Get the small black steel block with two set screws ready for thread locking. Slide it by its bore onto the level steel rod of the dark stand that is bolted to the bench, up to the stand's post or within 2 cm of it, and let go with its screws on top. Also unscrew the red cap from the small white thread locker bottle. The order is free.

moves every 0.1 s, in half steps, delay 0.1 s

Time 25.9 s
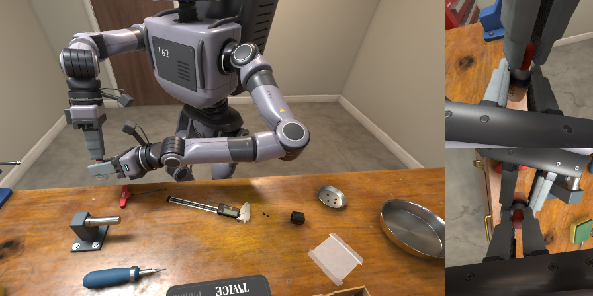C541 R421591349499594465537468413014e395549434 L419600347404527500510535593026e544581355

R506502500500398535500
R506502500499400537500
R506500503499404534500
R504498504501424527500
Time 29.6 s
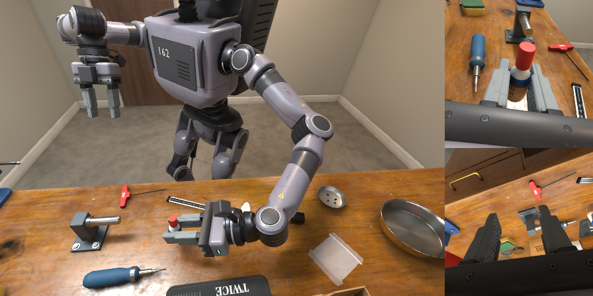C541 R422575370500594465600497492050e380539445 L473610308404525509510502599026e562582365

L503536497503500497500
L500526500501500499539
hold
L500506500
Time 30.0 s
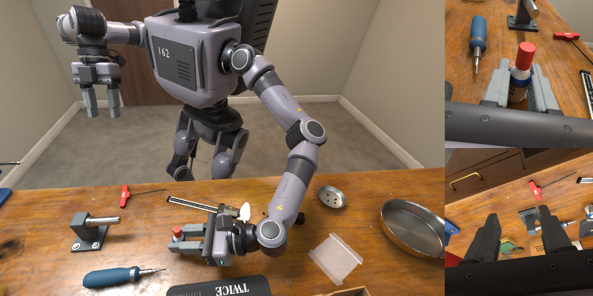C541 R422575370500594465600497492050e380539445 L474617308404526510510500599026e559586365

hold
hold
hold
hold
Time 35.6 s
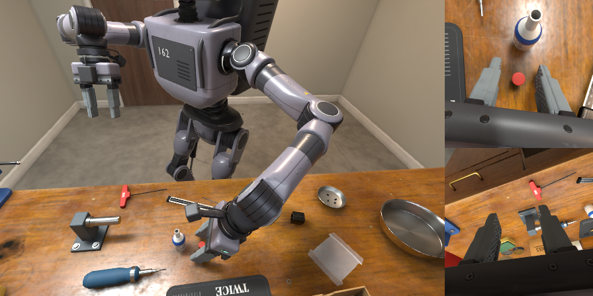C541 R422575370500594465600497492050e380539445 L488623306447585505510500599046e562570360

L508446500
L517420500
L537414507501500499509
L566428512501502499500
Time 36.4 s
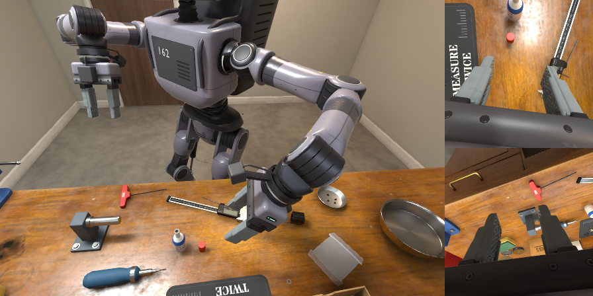C541 R422575370500594465600497492050e380539445 L509600310449586506512500599071e573557367

L607482523500504497504
L608486524e531454548
L605492524501504499500e524466543
L607494523501504499500
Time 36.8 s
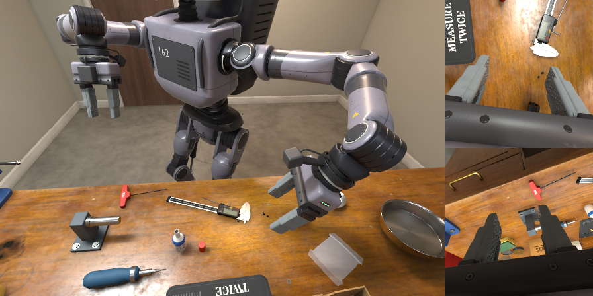C541 R422575370500594465600497492050e380539445 L532596314450586507514501599075e581545378

L607504523501504499500
L604512523500504500500
L582532519
L546556514
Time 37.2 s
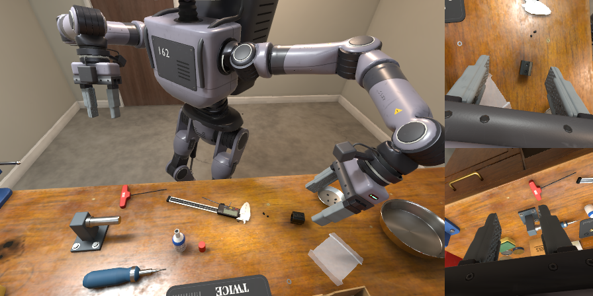C541 R422575370500594465600497492050e380539445 L554598319450586508517500599075e585539385

L514564509
L498550504
L494528503
L496512501
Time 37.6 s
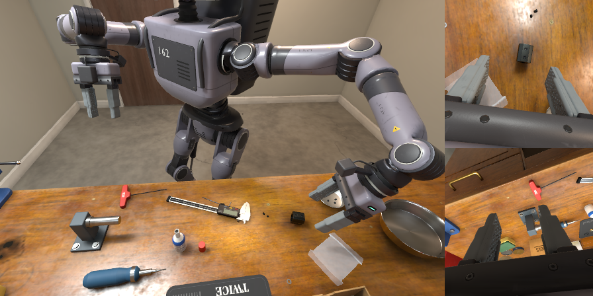C541 R422575370500594465600497492050e380539445 L557609320450586508517500599075e585541385

hold
L500500500
hold
L496510504500502500490
L487528510
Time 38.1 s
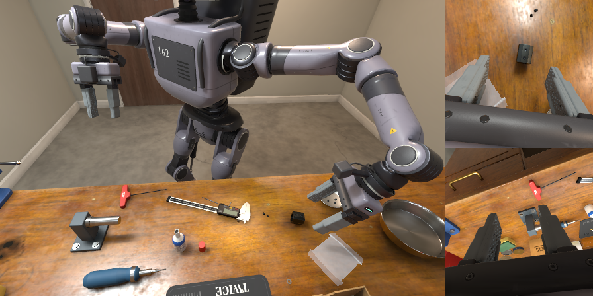C541 R422575370500594465600497492050e380539445 L556610321450586508517500599075e585541385

L477544511500500500480
L471550511
L473548509500500500478
L479538506
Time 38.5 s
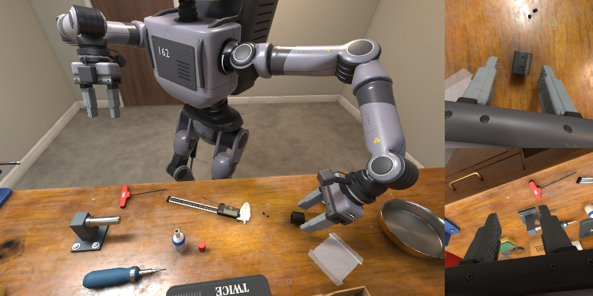C541 R422575370500594465600497492050e380539445 L552619323450586509518500598050e585542384

L487522504
hold
L500502500
hold
L500500500500500500460
L500500500500500500460
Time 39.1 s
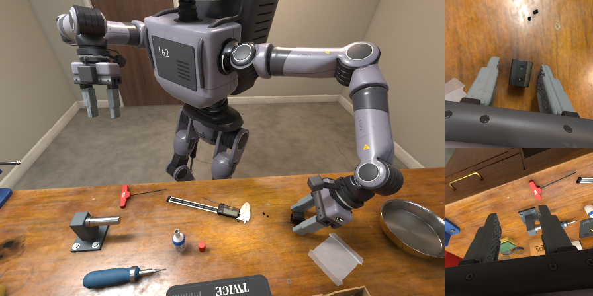C541 R422575370500594465600497492050e380539445 L549623324450586509518500598050e584543383

L500500500500500500460
hold
hold
L500500500500500500477
hold
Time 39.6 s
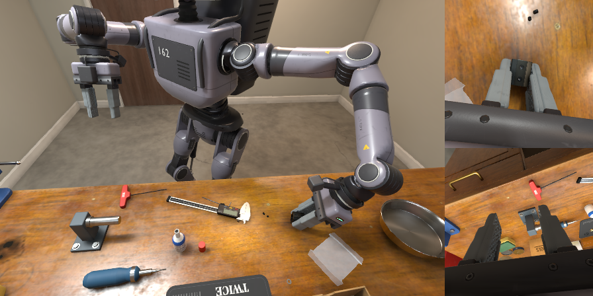C541 R422575370500594465600497492050e380539445 L549623324450586509518500598023e584543383

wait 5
L497480500500498500500
L492456500
L482426498499496499500
L465410498500494500500
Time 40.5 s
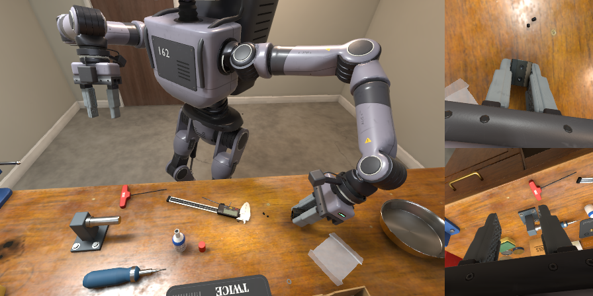C541 R422575370500594465600497492050e380539445 L548617324451587508517500599023e585541384

L439414494500492500500
L415436492501492501500
L400460490501492501500
L393478489501492501500e488526467
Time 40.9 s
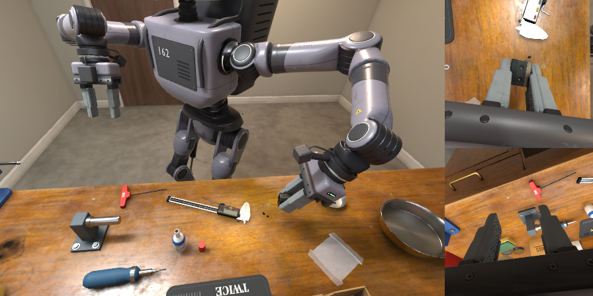C541 R422575370500594465600497492050e380539445 L534601322451587506511500599023e585537386

L387486488499492501500
L387488488499492501500
L389492490500492500500
L390496489500492500500
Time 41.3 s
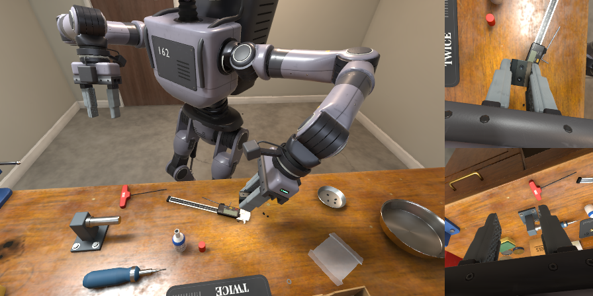C541 R422575370499594465600497492050e380539445 L511598320450587503506500600023e582544378

L390498489500492503500
L387498488500492503500
L387502488500492500500
L387504488500492500500
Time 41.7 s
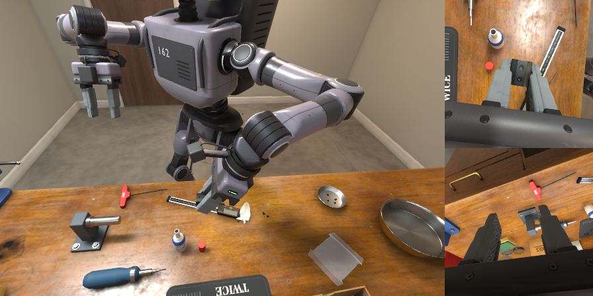C541 R422575370499594465600497492050e380539445 L488598319450587501501500600023e572558366

L387506488499492501500
L391506490499492501500
L400506490500494500500
L410508492500494500500
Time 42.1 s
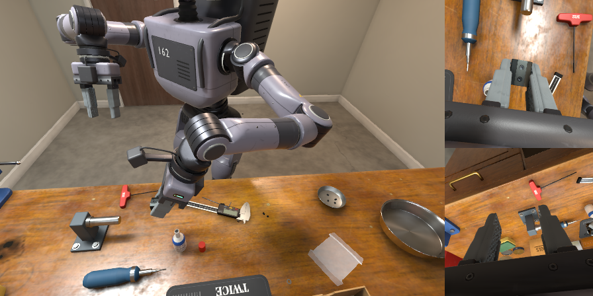C541 R422575370499594465600497492050e380539445 L464600317450587498495500600023e553570355

L431506494
L456504497499496501500
L482500498
hold
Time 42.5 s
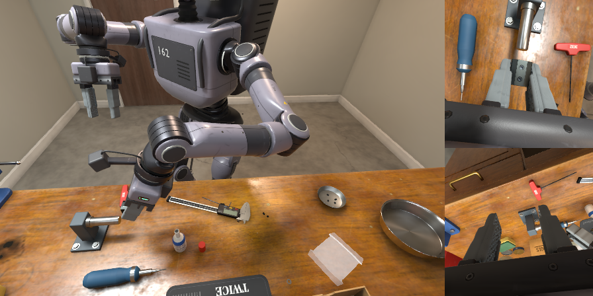C541 R422575370500594465600497492050e380539445 L451601316450587496492500600023e540574351

hold
L500500500
L500502500
L497514500
L497528500
L493542501
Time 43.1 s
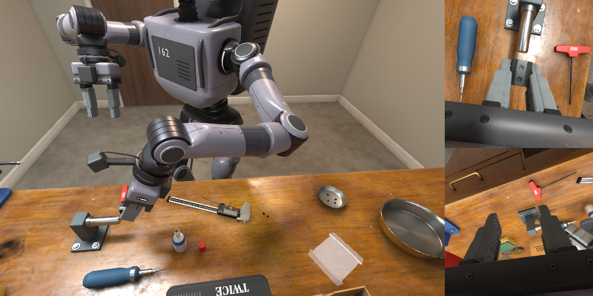C541 R422575370500594465600497492050e380539445 L451602315450586496492500600023e539574351

L490548501
L487538501499502499500
L486524500
L490510498
